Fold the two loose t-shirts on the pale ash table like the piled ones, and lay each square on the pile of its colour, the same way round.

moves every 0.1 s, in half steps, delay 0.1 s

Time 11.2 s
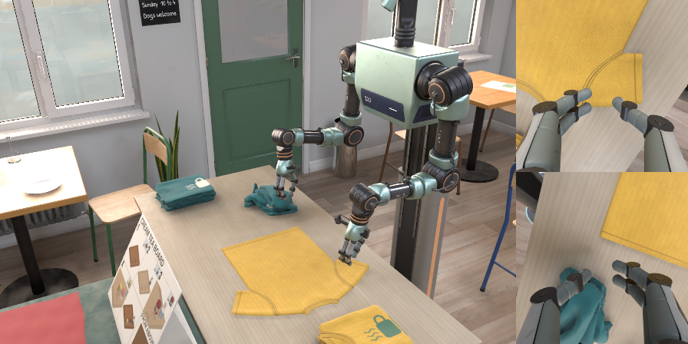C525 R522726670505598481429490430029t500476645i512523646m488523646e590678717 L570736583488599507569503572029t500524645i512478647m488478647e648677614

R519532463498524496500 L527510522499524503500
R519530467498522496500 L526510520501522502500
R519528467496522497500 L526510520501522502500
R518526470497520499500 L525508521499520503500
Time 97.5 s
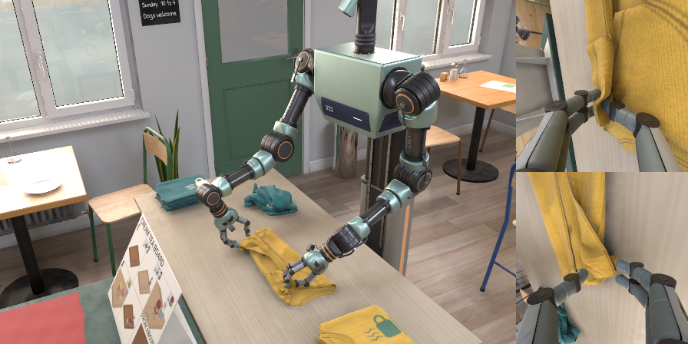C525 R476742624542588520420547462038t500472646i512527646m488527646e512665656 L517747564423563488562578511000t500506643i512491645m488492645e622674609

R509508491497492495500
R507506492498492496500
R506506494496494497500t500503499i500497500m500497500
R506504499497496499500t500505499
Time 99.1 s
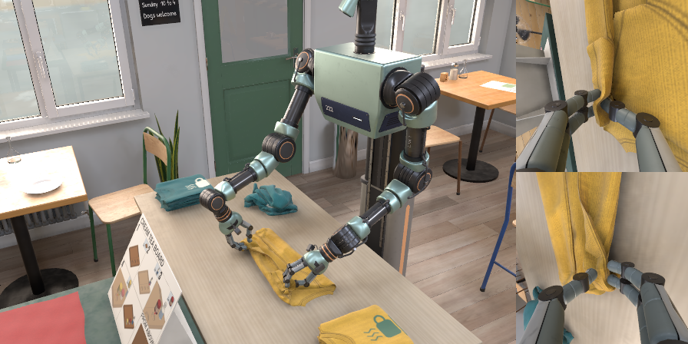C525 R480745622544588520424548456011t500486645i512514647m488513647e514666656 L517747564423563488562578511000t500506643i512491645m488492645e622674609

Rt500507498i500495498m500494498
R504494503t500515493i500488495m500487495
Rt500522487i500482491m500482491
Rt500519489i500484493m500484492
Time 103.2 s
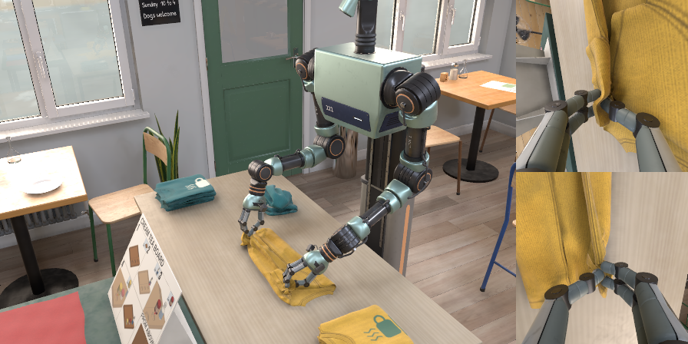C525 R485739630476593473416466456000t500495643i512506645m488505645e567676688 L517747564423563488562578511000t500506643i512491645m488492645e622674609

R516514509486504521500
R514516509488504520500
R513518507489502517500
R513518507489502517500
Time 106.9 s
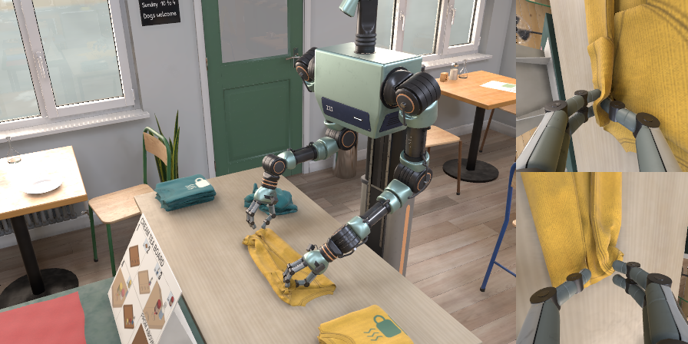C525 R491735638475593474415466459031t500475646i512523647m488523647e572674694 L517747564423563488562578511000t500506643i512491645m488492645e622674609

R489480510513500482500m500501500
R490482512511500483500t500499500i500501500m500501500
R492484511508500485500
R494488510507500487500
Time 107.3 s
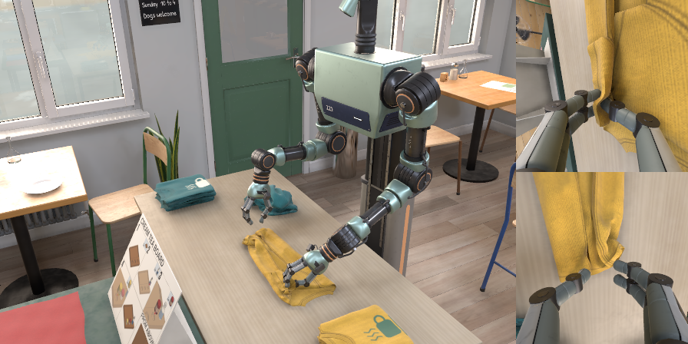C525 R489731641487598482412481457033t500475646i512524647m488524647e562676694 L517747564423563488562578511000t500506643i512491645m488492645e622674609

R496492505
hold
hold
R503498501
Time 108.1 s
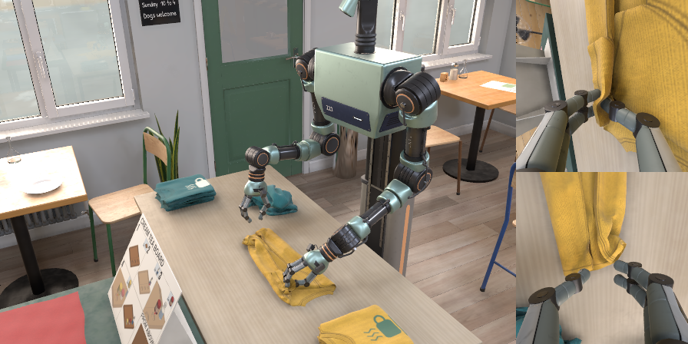C525 R488730642492598484411485457033t500474646i512525647m488525647e560677694 L517746564423563488562578512000t500506643i512491645m488492645e623674609

L507494501t500516503i500488501m500487501
L505494502501500502500t500514503i500489502m500489502
L506494503502500504500t500506501i500495501m500495501
L505492502t500501500
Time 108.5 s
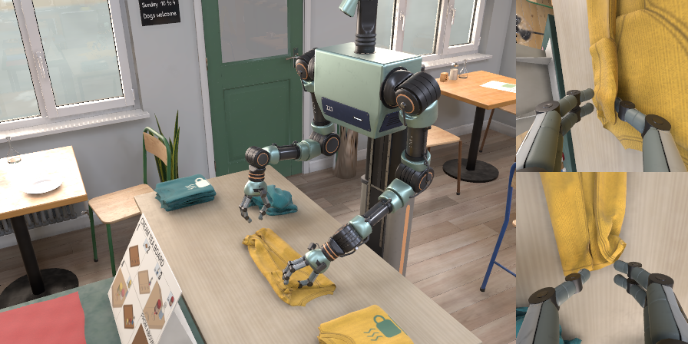C525 R488730642492598484411485457033t500474646i512525647m488525647e560677694 L518745564422562489561578513025t500522646i512480647m488480647e624674609

L507492501503500501500
L510492502505500497500
L514494501506500494500t500501500i500499500m500499500
L516492501505500493500
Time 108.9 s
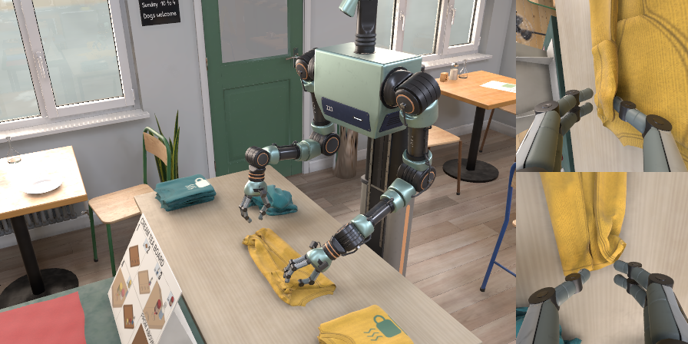C525 R488730642492598484411485457033t500474646i512525647m488525647e560677694 L520744565423563491562577515025t500522645i512479647m488479647e626674609

L517488498507500492500
L520488499509502491500i500499500m500499500
L520486499510502488500t500501500i500499500m500499500
L517484498511498483500m500499500
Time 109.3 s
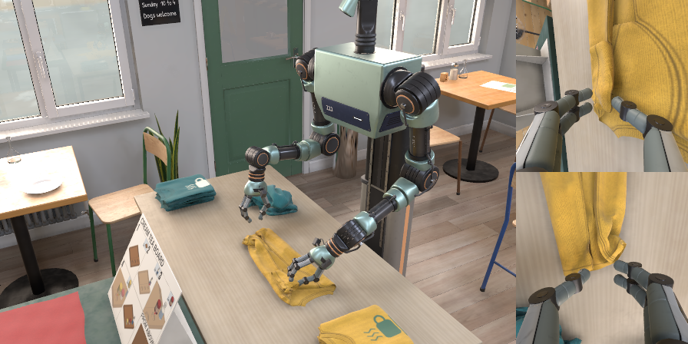C525 R488730642492598484411485457033t500474646i512525647m488525647e560677694 L524742564428569495567572519027t500523645i512478647m488478647e628674608

L515480494514496479500t500502500i500499500m500499500
L512478493515496476500t500501500m500499500
L511476492514496475500t500501500i500498500m500498500
L509474491513496473500i500499500m500499500
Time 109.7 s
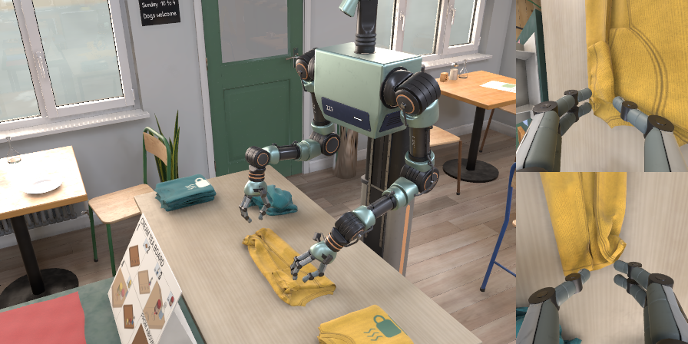C525 R488730642492598484411485457033t500474646i512525647m488525647e560677694 L527738563440580501577558527030t500524645i512477647m488477647e626674607

L506472490514496475500t500501500i500499500m500499500
L503472489512496476500i500499500m500499500
L503474489512496476500t500501500
L502476490511496478500t500501500
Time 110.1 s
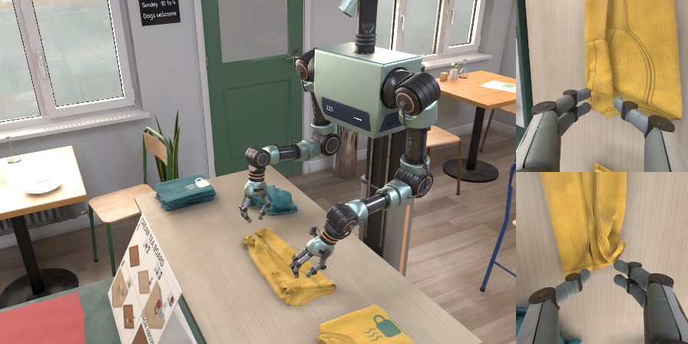C525 R488730642492598484411485457033t500474646i512525647m488525647e560677694 L528733561455589507585540534032t500525645i512476647m488476647e619676602

L502478490510496481500t500501500i500499500m500499500
L501480493509496484500
L502484495509498486500
L501490497504500491500
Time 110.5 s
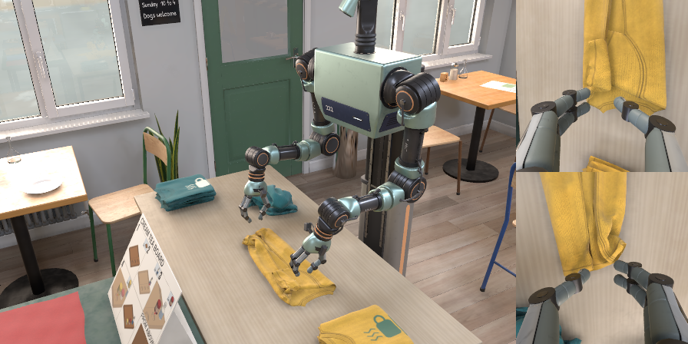C525 R488730641492598484411485457033t500474646i512525647m488525647e560677694 L528729559466593512588527539034t500526645i512475647m488475647e613678598

hold
L501498502500500500500
hold
Lt500504500i500496500m500496500
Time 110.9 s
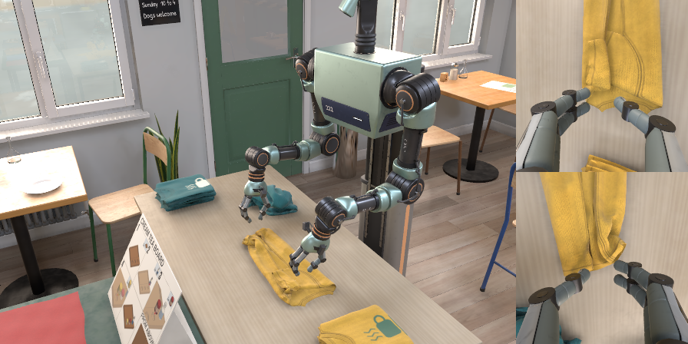C525 R488730642492598484411485457033t500474646i512525647m488525647e560677694 L528729559468594513589525539034t500526645i512475647m488475647e612678597

L496500502504500498500t500511500i500489500m500489500
L489502506509502495500
L484506508512502493500
L481508510514502493500
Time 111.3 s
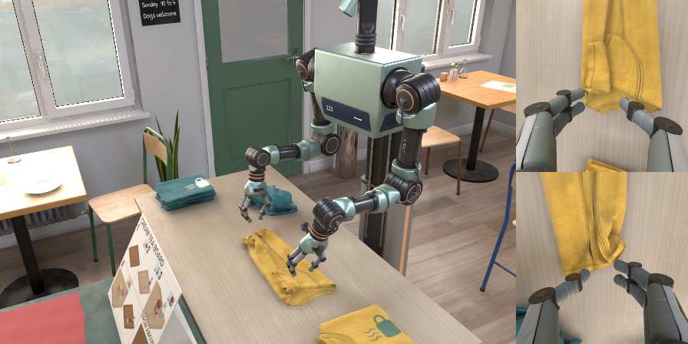C525 R488730642492598484411485457033t500474646i512525647m488525647e560677694 L526730560471594518590521539053t500536645i512466647m488466647e609678595

L480508513516504492500
L476508515518504491500
L476508515518504491500
L476508515519504490500
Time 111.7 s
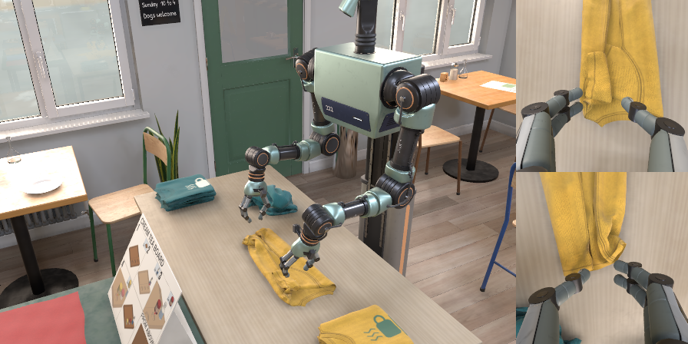C525 R488730642492598484411485457033t500474646i512525647m488525647e560677694 L521732563478593530592510539055t500537645i512465647m488465647e601678590

L476510515519504490500
L475510513519502490500
L476510515518502491500
L475510513518504491500
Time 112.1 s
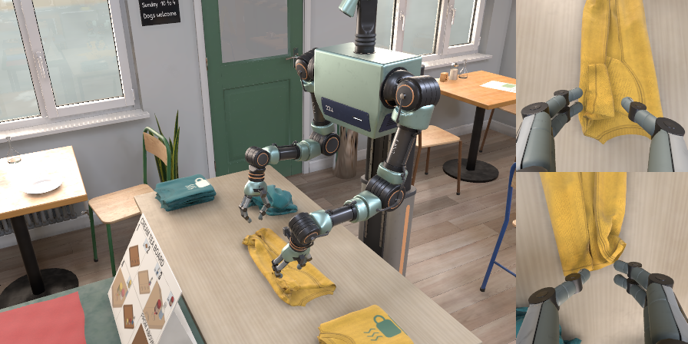C525 R488730641492598484411485457033t500474646i512525647m488525647e560677694 L516734567485589543593497537055t500537645i512465647m488464647e592676584

L478508514516504492500
L481508510514502493500
L483506511512502493500
L487504509511502494500
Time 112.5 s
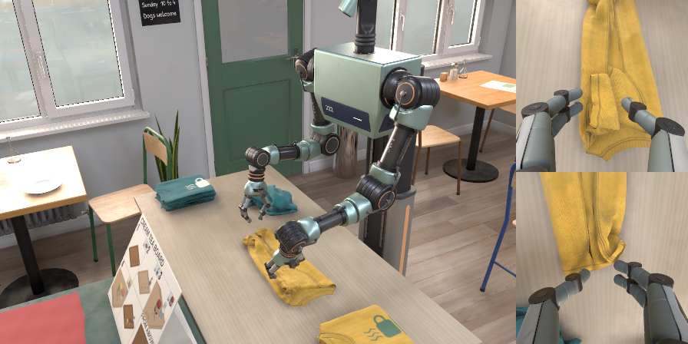C525 R488730642492598484411485457033t500474646i512525647m488525647e560677694 L512736569492585552593488534055t500537645i512465647m488464647e584674579

L494502506
L499500503
L502498499500500500500
hold
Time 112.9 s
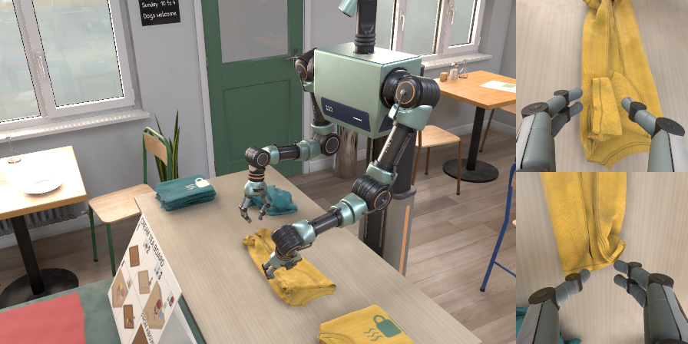C525 R488730642492598484411485457033t500474646i512525647m488525647e560677694 L511737570493583555593486533055t500537645i512465647m488464647e582673577

hold
L503506501
L504514503
L505518502
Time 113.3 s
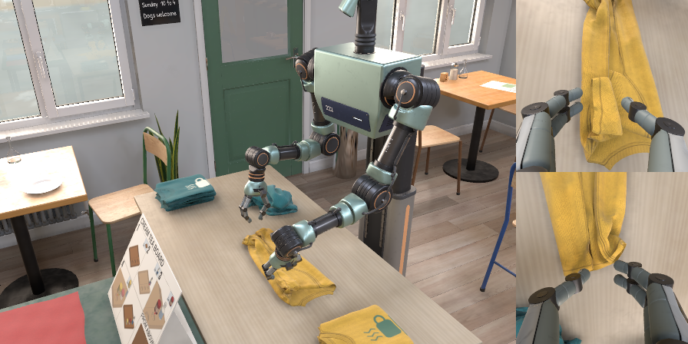C525 R488730642492598484411486457033t500474646i512525647m488525647e560677694 L511738570494583555593485533055t500537645i512465647m488464647e582673577

L505520502
L505520502
L506518503
L513510507
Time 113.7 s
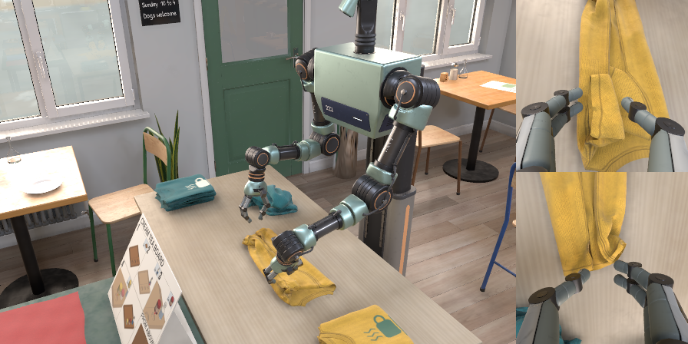C525 R488730642492598484411485457033t500474646i512525647m488525647e560677694 L512742570493583555593485533055t500537645i512465647m488464647e582673577

L522504511
L526500516
L526498516
L526496516
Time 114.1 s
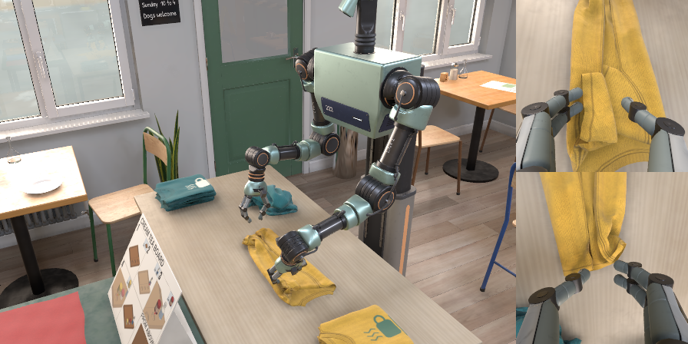C525 R488730642492598484411485457033t500474646i512525647m488525647e560677694 L516743573493583555593485533055t500537645i512465647m488464647e587675580

L525492514
L525490514
L525490514
L525490514
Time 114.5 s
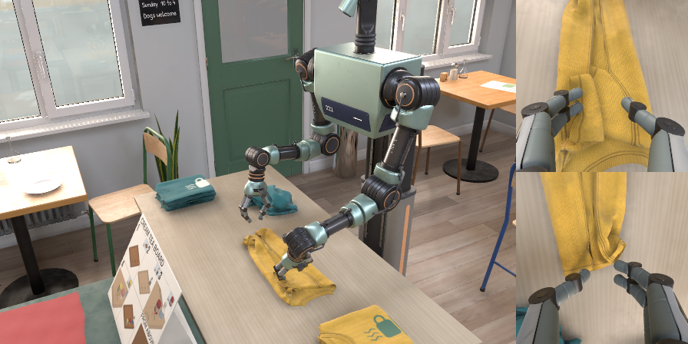C525 R488730642492598484411486457033t500474646i512525647m488525647e560677694 L521742575493583555593486533055t500537645i512465647m488464647e592676584

L526492516
L525494514
L525496514
L526498516
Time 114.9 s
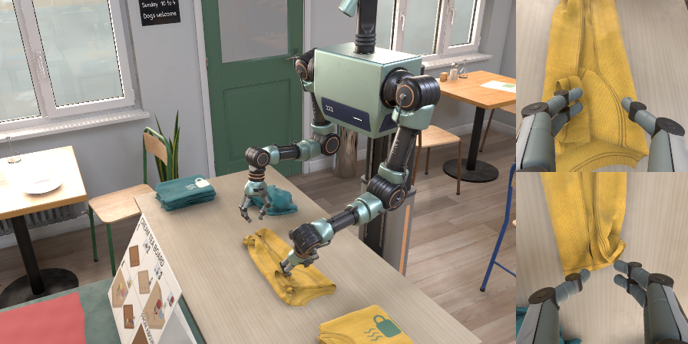C525 R488730642492598484411485457033t500474646i512525647m488525647e560677694 L526741578493583555593486533055t500537645i512465647m488464647e597677587

L526498516
L525502514
L527504513
L527504513
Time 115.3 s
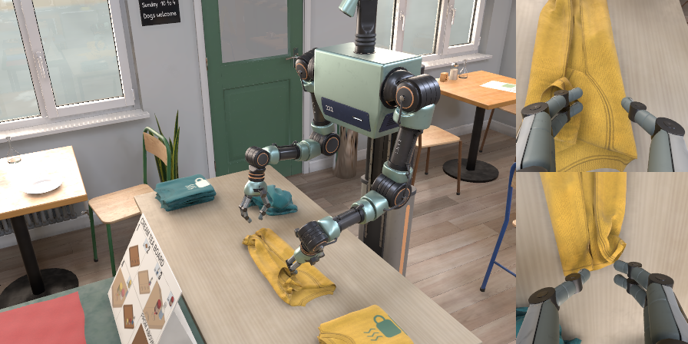C525 R488730642492598484411485457033t500474646i512525647m488525647e560677694 L531741581493583555593486533055t500537645i512465647m488464647e601678591

L526504516
L525504514
L525502514
L525500514
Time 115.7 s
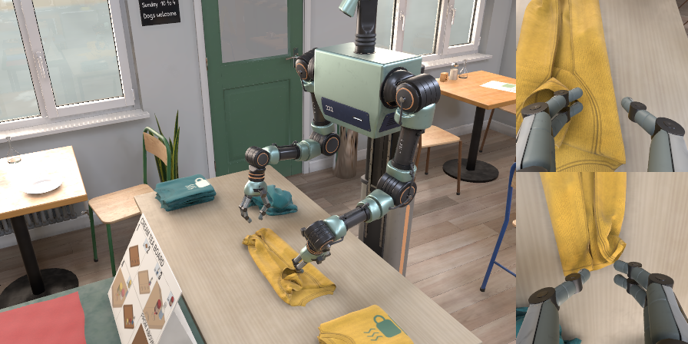C525 R488730642492598484411485457033t500474646i512525647m488525647e560677694 L537742584493583555593486533055t500537645i512465647m488464647e606678594

L525498514
L522490507496498502500
L515482499493496504500
L515476494489494506500
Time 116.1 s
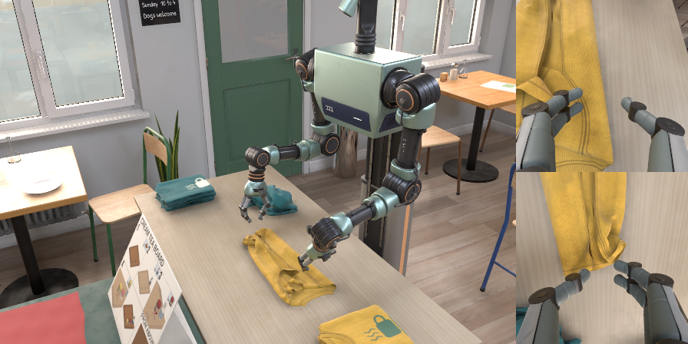C525 R488730641492598484411486457033t500474646i512525647m488525647e560677694 L541741585492585553593487535055t500537645i512465647m488464647e611678597

L516474492489494508500
L516472492487494509500
L516472492486494507500
L514474493488494507500
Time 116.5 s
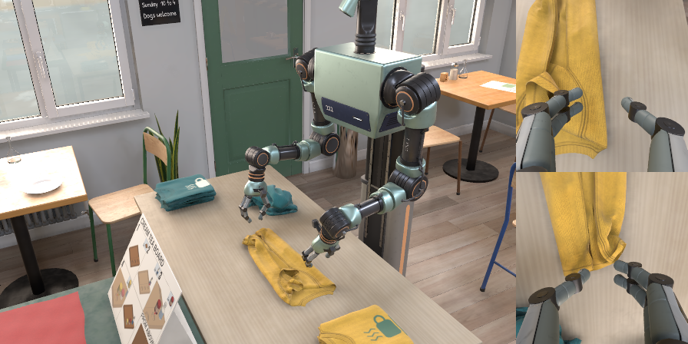C525 R488730641492598484411485457033t500474646i512525647m488525647e560677694 L543735583484588544592496540055t500537645i512465647m488464647e618677602

L512480493491494505500
L507488496
L504494500498500501500
hold
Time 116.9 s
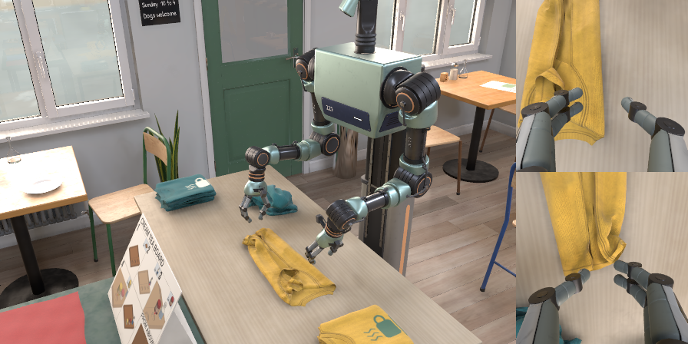C525 R488730642492598484411485457033t500474646i512525647m488525647e560677694 L545732582481590540591500542055t500537645i512465647m488464647e621676604

hold
hold
hold
L494506501504502498500
L488512502507504496500
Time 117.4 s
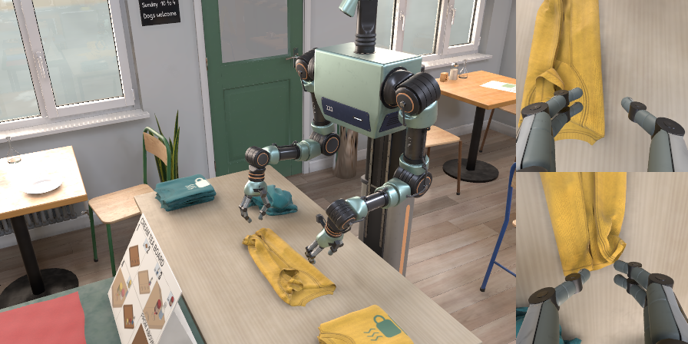C525 R488730642492598484411485457033t500474646i512525647m488525647e560677694 L544733582482590541591499542055t500537645i512465647m488464647e620676604

L483516502512506493500
L481518503515506494500
L481518503515506494500
L481518503512506493500
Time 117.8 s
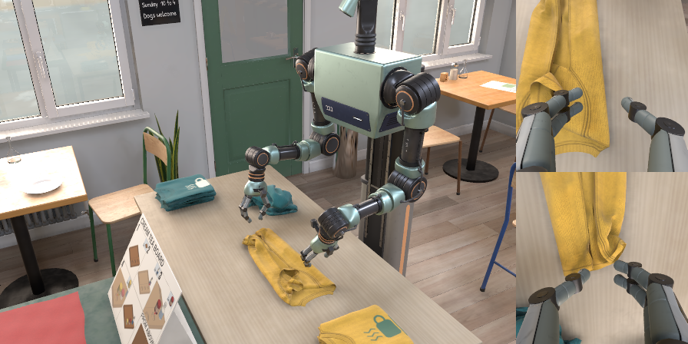C525 R488730641492598484411485457033t500474646i512525647m488525647e560677694 L540737583488586550592492537055t500537645i512465647m488464647e613678598

L483516502512506493500
L486512503511506494500
L485508497
L482502491
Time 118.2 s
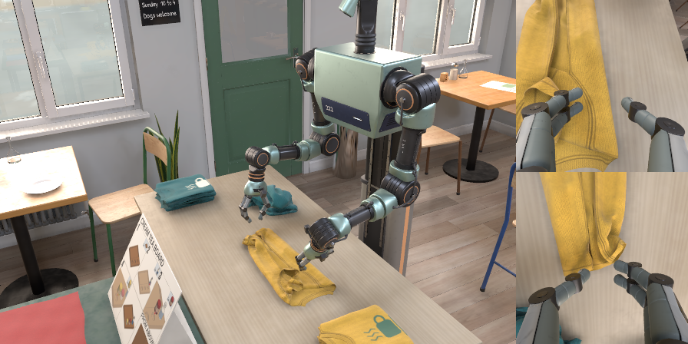C525 R488730641492598484411485457033t500474646i512525647m488525647e560677694 L537740583493583556593485533055t500537645i512465647m488464647e607678593

L480500488
L480500488
L478500489
L478500489
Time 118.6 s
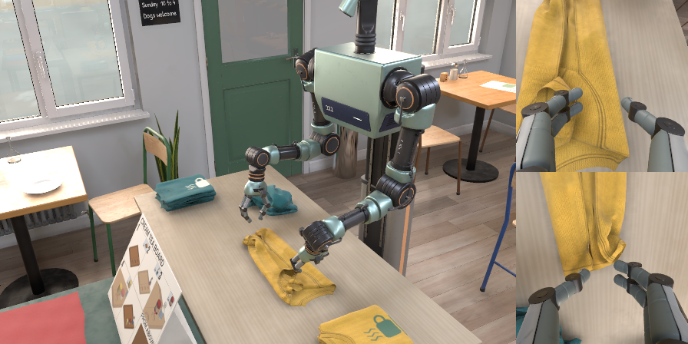C525 R488730642492598484411485457033t500474646i512525647m488525647e560677694 L532740580493583556593485533055t500537645i512465647m488464647e602678590

L478500489
L480500488
L480500488
L481500490
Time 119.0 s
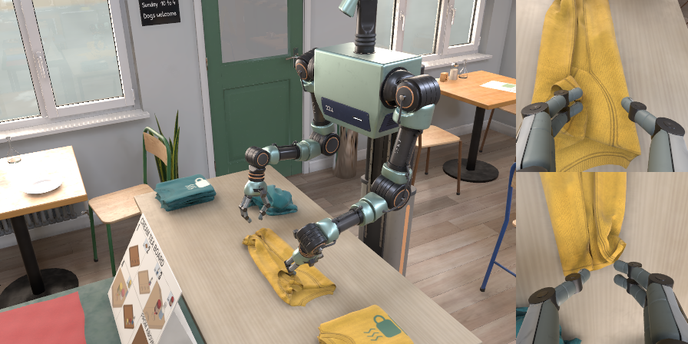C525 R488730642492598484411485457033t500474646i512525647m488525647e560677694 L528740578493583556593485533055t500537645i512465647m488464647e598678587

L478500489
L478502489
L478502489
L481502490
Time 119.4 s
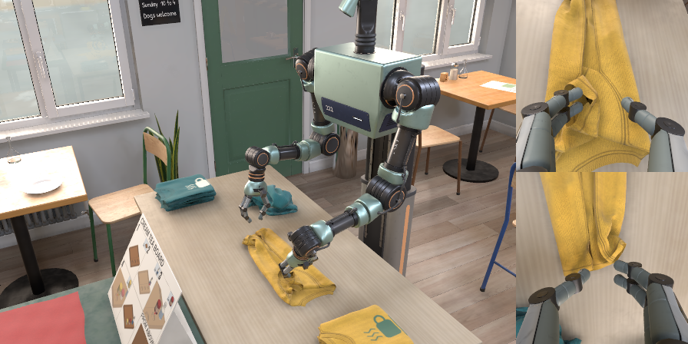C525 R488730642492598484411485457033t500474646i512525647m488525647e560677694 L523741576493583556593485533055t500537645i512465647m488464647e593677584

L481502490
L481504490
L479504491
L480502488
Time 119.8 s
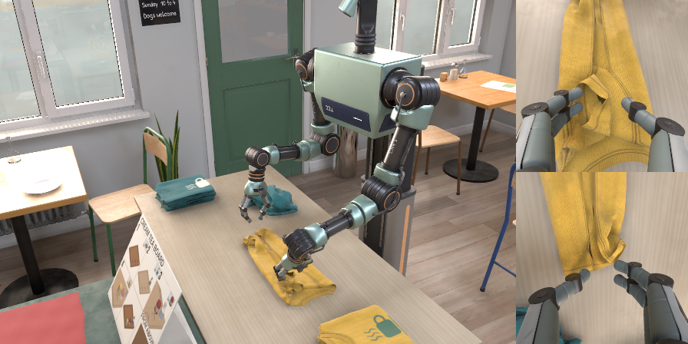C525 R488730642492598484411485457033t500474646i512525647m488525647e560677694 L518742573493583556593485533055t500537645i512465647m488464647e589675580

L486492491497498504500
L494480492494496506500
L499470494490494507500
L500464491489492508500
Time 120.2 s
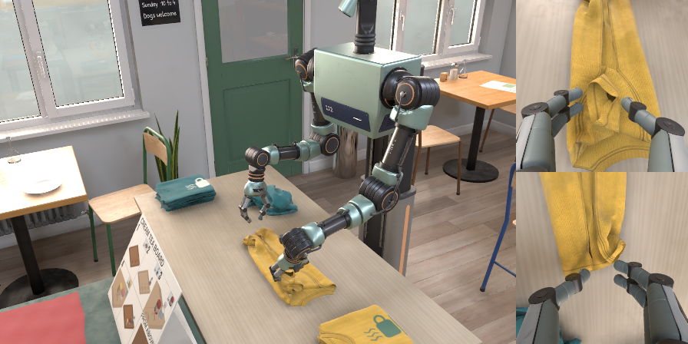C525 R488730641492598484411486457033t500474646i512525647m488525647e560677694 L516739571489584552593490536055t500537645i512465647m488464647e589676581

L499462489489492508500
L496464488489494508500
L497466490490494507500
L498472492491494505500
